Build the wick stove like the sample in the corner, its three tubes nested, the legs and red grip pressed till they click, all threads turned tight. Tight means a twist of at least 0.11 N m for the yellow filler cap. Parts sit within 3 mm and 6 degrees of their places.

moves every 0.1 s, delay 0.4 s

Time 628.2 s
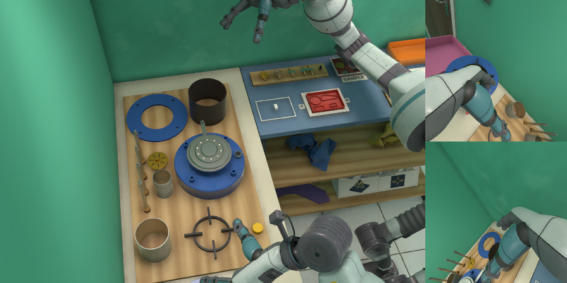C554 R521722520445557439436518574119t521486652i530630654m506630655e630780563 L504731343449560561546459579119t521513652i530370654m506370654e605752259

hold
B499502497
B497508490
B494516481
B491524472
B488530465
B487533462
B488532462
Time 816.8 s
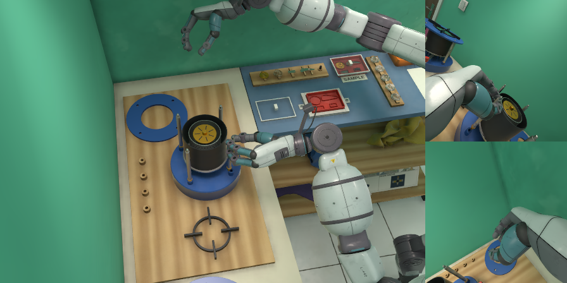C554 R485732513462564433413500549029t522533653i530582655m506583654e636743539 L512751432421533551556505583005t522457653i529432654m506431653e605785331

L499504501
L499503500
L499502500
Lt499483495
L500501501
hold
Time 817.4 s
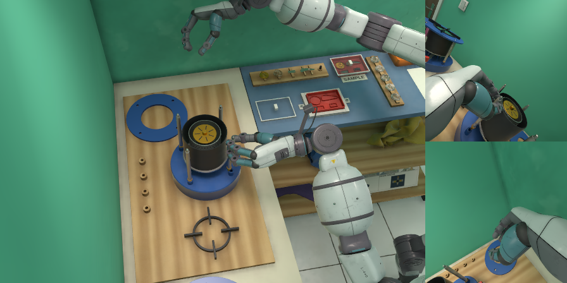C554 R485732513462564433413500549029t522533653i530582655m506583654e636743539 L512751432421533551556505583005t522457653i529432654m506431653e605785331

L501501501
L501500499
L500500498
L499501498
L499502499
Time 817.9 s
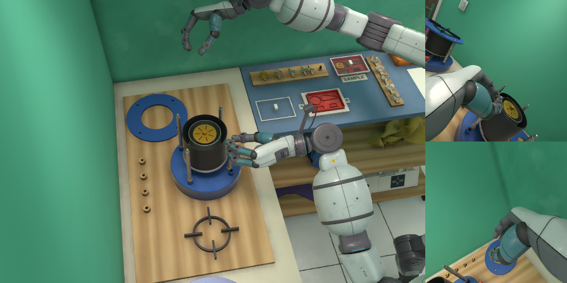C554 R485732513462564433413500549029t522533653i530582655m506583654e636743539 L513751432421533551556505583005t522457653i529432654m506431653e605785332

L499503500
L500503500
hold
L499502501
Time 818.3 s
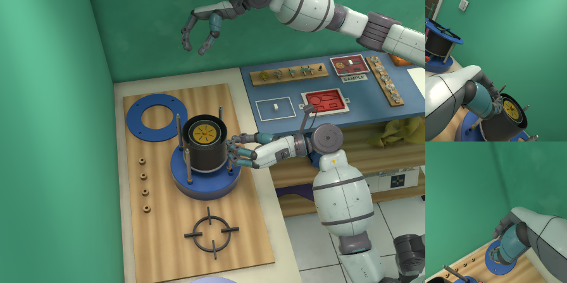C554 R485732513462564433413500549029t522533653i530582655m506583654e636743539 L513751432421533551556505583005t522457653i529432654m506431653e606785331

L497501501
hold
L498501500
L499500501
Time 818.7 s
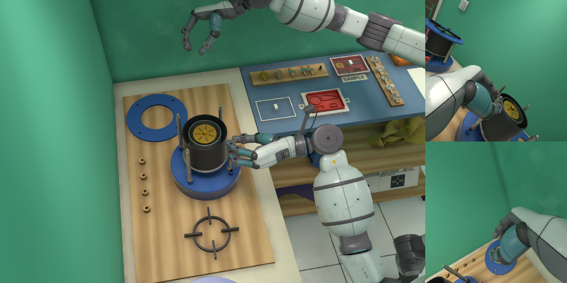C554 R485732513462564433413500549029t522533653i530582655m506583654e636743539 L513751432421533551556505583005t522457653i529432654m506431653e606785331

hold
hold
L501499501
L501500501
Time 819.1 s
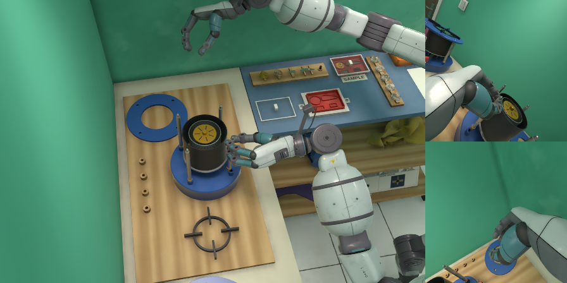C554 R485732513462564433413500549029t522533653i530582655m506583654e636743539 L512751432421533551556505583005t522457653i529432654m506431653e605785332

L500502501
L500503500
L500504500
hold
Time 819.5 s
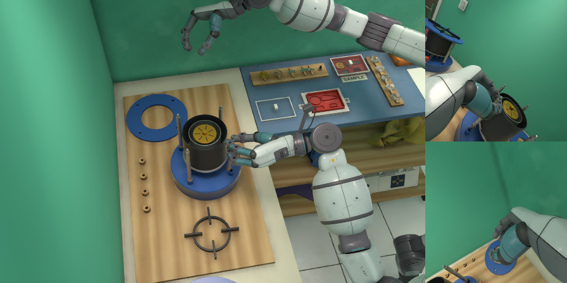C554 R485732513462564433413500549029t522533653i530582655m506583654e636743539 L512751432421534551556505583005t522457653i529432654m506431653e605785332

L499504499
L499502500
L500502501
hold
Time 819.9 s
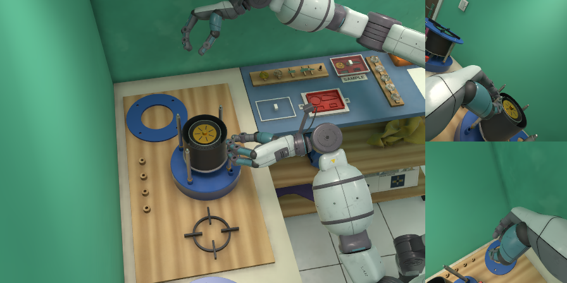C554 R486732513462564433413500549029t522533653i530582655m506583654e636743539 L512751432421533551556505583005t522457653i529432654m506431653e606786332

L501501500
hold
L501501499
L501500499
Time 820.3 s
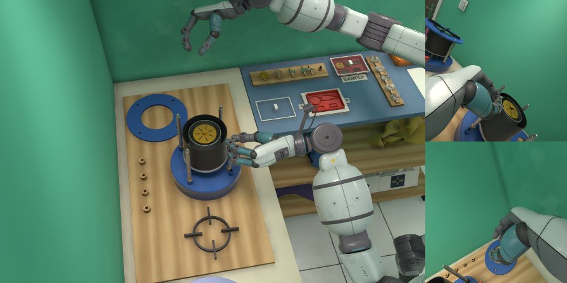C554 R485732513462564433413500549029t522533653i530582655m506583654e636743539 L512751433421533551556505583005t522457653i529432654m506431653e606786332

L501500499
L500501499
L500502500
L500503500
